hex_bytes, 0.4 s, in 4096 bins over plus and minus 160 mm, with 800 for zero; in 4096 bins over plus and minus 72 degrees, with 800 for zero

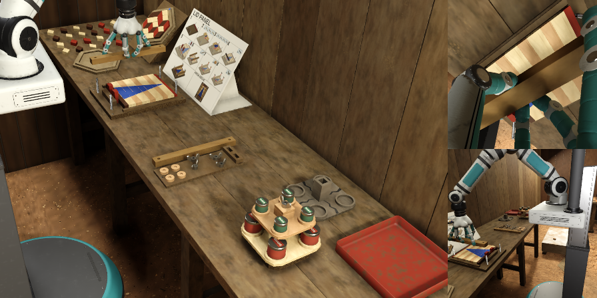R -327 863 1923, 0 100 0, 51 0 -86, 24, tips 0 -22 146, 95 -31 143, 11 15 146, -11 15 146, -89 -29 145. Base. Camera 1827, 3 56 83, 100 -5 0

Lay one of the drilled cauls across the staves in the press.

7EE7FF970800800800F1580080080080080080080E7FF80D7F27FF80C800800800800800800
